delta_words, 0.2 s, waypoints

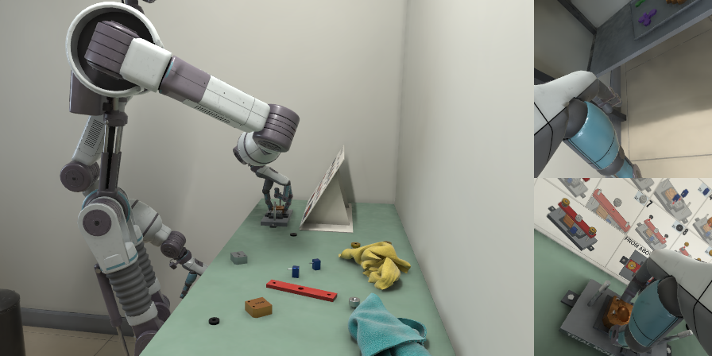R 47 453 1717, 3 100 -1, 98 -3 -18, 24, tips 21 27 153, 23 87 155, 9 56 79. L -273 836 1729, -9 99 14, -98 -6 -19, 119, tips 22 14 152, 30 -130 154, 6 -130 154. Camera 1281, 0 20 98, 100 0 0

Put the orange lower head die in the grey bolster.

R down 3 close 16t502525494i503476494m500498501 L left 1 up 1 away 1 tipaway 0t500500500
